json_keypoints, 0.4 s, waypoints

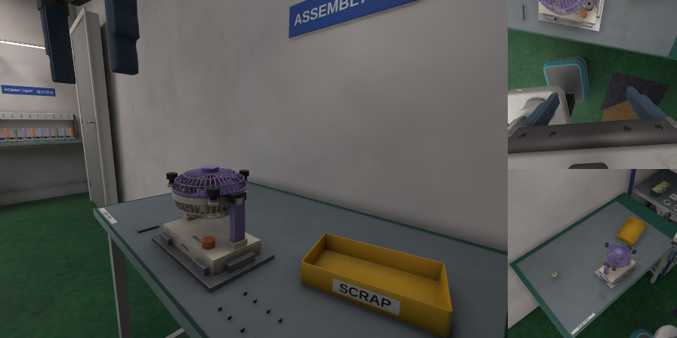R 292 -312 327, 0 0 -100, 0 -100 0, 110. Base. Camera 156 -593 275, 83 53 -19, 54 -84 1
{"arm": {"points": [291.8, -311.8, 446.9, 292.2, -246.8, 326.9, 292.2, -376.8, 326.9]}, "base": [0.0, 0.0, 0.000]}

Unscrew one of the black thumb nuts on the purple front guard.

{"arm": {"points": [295.3, -311.8, 445.8, 295.3, -246.8, 325.8, 295.3, -376.8, 325.8]}, "base": [53.9, 0.0, 0.000]}
